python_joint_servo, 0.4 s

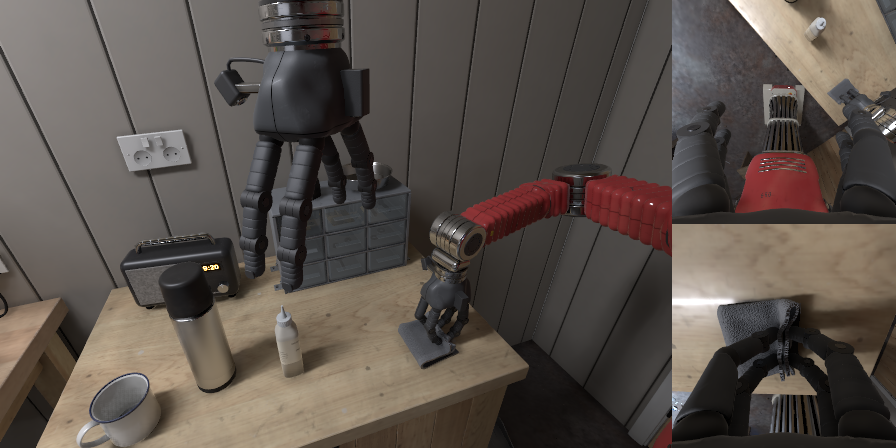R joints 68 68 -76 127 -103 86 12, 388 -294 900, 3 3 -100, -70 -72 -4, 7, tips 18 -11 147, 18 12 147, -18 10 148, -18 -12 148. L joints 141 8 -109 70 -43 98 -33, 472 3 1295, 0 0 -100, 0 -100 0, 126, tips 18 74 147, 18 -74 147, -18 -74 147, -18 74 147. Torso joints 445. Camera 325 230 1445, 44 -76 -48, -88 -47 -5
right.servo_j([1.192, 1.192, -1.322, 2.215, -1.798, 1.504, 0.207])
right.gripper.move(0.007)
right.move_thumb(0.018, -0.011, 0.147)
right.move_index(0.018, 0.012, 0.147)
right.move_middle(-0.018, 0.010, 0.148)
right.move_ring(-0.018, -0.012, 0.148)
left.servo_j([2.453, 0.137, -1.903, 1.224, -0.743, 1.702, -0.571])
left.gripper.move(0.126)
left.move_thumb(0.018, 0.074, 0.147)
left.move_index(0.018, -0.074, 0.147)
left.move_middle(-0.018, -0.074, 0.147)
left.move_ring(-0.018, 0.074, 0.147)
torso.move(0.445)

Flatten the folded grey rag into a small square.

right.servo_j([1.196, 1.181, -1.322, 2.211, -1.799, 1.514, 0.215])
right.gripper.move(0.000)
right.move_thumb(0.018, 0.003, 0.142)
right.move_index(0.018, -0.006, 0.140)
right.move_middle(-0.018, -0.010, 0.140)
right.move_ring(-0.018, 0.008, 0.140)
left.servo_j([2.452, 0.136, -1.903, 1.223, -0.743, 1.703, -0.572])
